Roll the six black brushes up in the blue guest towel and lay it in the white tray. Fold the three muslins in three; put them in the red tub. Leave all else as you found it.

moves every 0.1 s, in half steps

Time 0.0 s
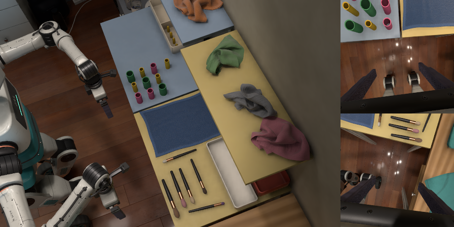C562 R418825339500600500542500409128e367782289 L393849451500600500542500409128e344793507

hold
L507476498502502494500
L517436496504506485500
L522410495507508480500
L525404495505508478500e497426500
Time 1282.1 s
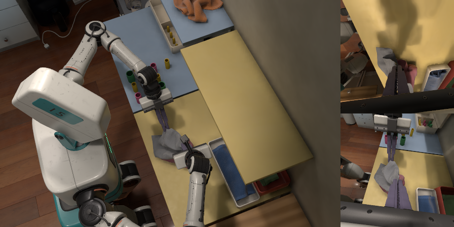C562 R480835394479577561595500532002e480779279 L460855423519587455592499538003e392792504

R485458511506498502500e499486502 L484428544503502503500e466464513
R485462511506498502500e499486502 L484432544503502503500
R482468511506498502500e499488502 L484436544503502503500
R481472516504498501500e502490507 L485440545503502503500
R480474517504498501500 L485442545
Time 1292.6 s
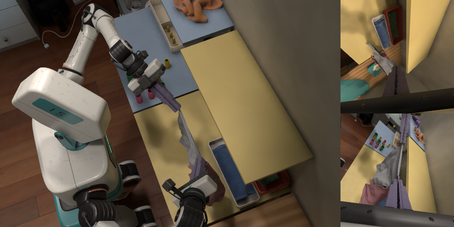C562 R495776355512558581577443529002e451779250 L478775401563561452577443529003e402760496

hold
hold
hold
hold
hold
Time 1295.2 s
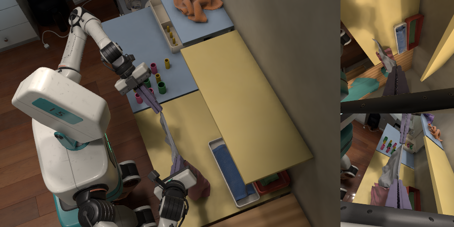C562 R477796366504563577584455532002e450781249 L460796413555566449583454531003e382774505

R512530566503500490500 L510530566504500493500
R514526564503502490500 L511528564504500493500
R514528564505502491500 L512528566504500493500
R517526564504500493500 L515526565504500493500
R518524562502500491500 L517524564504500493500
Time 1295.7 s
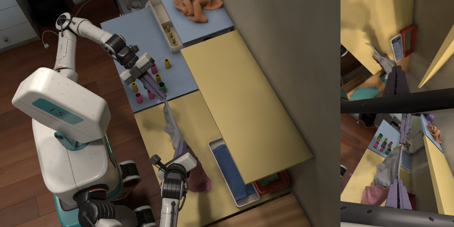C562 R481804384509560579580448530002e462775257 L464804430560563451580447530003e366782507

R519522564502500491500 L518522562504498493500
R519520561504500493500 L516520561504498493500
R519520555502502491500 L516520558502500494500
R518520552502502491500e535484548 L514520554504498495500
R518518550502502491500e531482550 L514518551507496495500
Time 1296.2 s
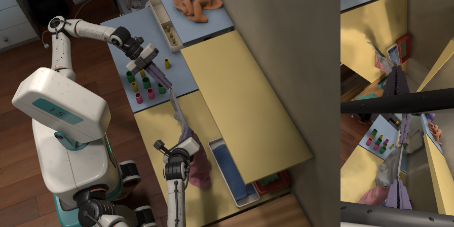C562 R485810400513558580576442529002e473771270 L468810446564561453576442529003e357785506

R516516545501502493500e529490546 L515516547507496495500
R516514543501502493500 L515514544507496498500
R516512540501502493500 L513512540507496498500
R516512534498502493500 L511512536507496498500
R514510530498502493500 L511510530507494498500
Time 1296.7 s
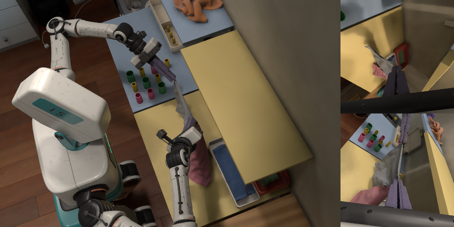C562 R489814411517557580573438528002e480770282 L472814457567561458574438527003e356786506

R512508526500504494500 L509508526507494498500
R510506522 L507506522
R507504516500502497500 L506504518504498498500
R507504511 L504504511
R506502505 L502502507
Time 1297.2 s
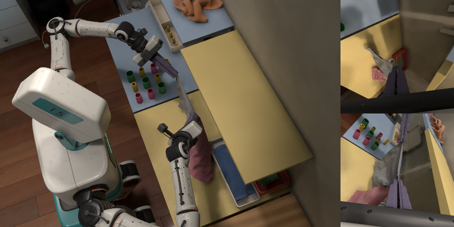C562 R491816416521557580572436527002e483770288 L474815463569562463572436527003e355786506

hold
hold
R500500500498500499500
hold
hold
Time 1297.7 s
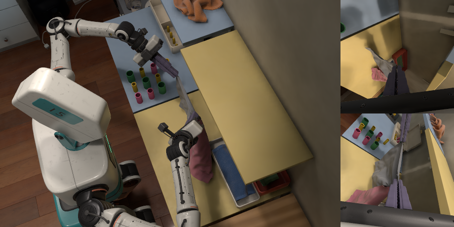C562 R491816417521557580572436527002e483770289 L474815463569562463572436527003e355786506

hold
hold
hold
hold
hold
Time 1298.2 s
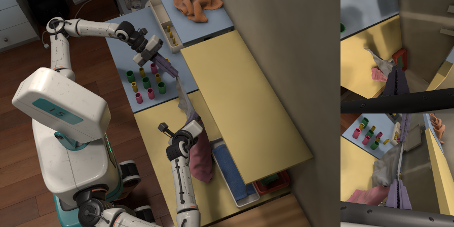C562 R491816417521557580572436527002e483770289 L474815463569562463572436527003e355786506

hold
hold
hold
hold
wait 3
R499498502 L496498505
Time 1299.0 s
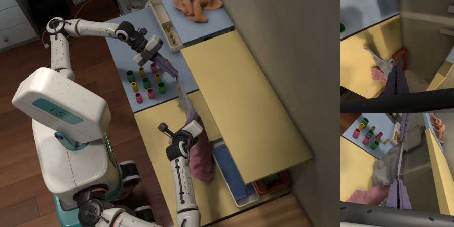C562 R491816417521557580572436527002e483770289 L474815463569562463572436527003e355786506

R495496506 L494496508502498501500
R491496511499500502500 L490496512500498503500
R486496514499500504500 L486496517499498504500
R481496513498500506500 L481496516499498507500
R478500510496500507500 L477500512499498510500
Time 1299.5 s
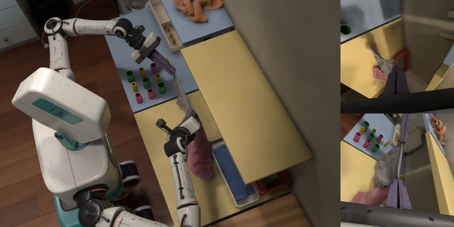C562 R488815420519558579574439528002e484769292 L471814466568564463574438528003e353786505

R476510503495500512500 L474512506498498512500
R471522497494500513500 L470524498497500516500
R468534488494500516500e500500503 L467534490497500519500
R465544483492502519500e501504498 L465542486496498520500
R463546479492500519500 L463546485494498519500
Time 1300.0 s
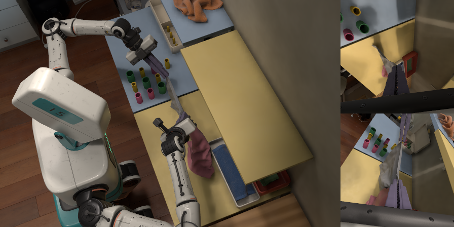C562 R480822419511564576581451530002e485769294 L463821465558572462582451531003e351786505

R463550479492500519500 L463548482494500519500
R461550478493502520500 L463550479495500522500
R461552475492502519500 L463552479495500522500
R460554473492500519500 L461554478494502519500
R457556477492500519500 L458554478494502519500
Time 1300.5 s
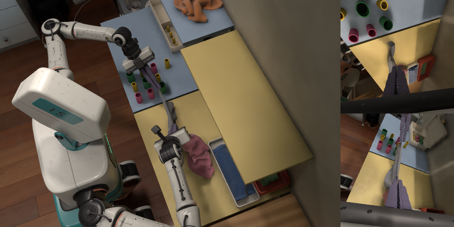C562 R469836412499570571589468533002e486775292 L453835459544579458589468533003e350787504

R457556477493500518500e501522498 L457554479496500520500
R457556477493500518500e501522498 L456556481496500520500
R456554478493500518500e503528497 L454556480494500519500
R456556478493500518500e503530497 L456554478496500517500
R456554478494500516500 L457552479497500516500
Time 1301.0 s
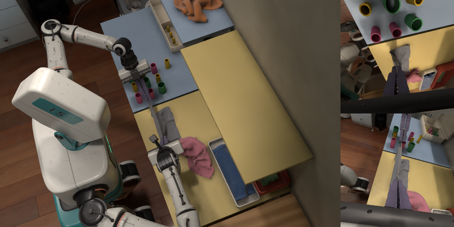C562 R459849407488573567593484534002e486783291 L442849454531583454593485534003e349787504

R456552478494500513500 L459550481498500514500
R460548479495500512500 L460548482500500513500
R462546480495500512500 L460546482501500514500
R462542480495500512500 L462542483501500511500
R465538483496500507500 L463538485501500508500
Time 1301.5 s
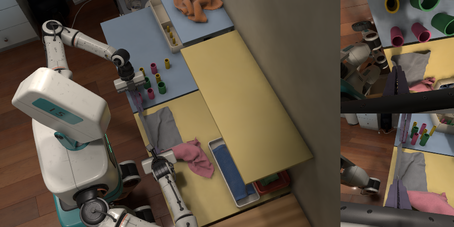C562 R446864401478574564594498534002e486793290 L430863448519586453594498534003e348788504

R467534483498500506500 L466534487499500507500
R470532485498500506500 L471530488498500506500
R475526486 L473524488499500504500
R476522488497500503500 L477520491500500503500
R479518490 L480518493500500503500
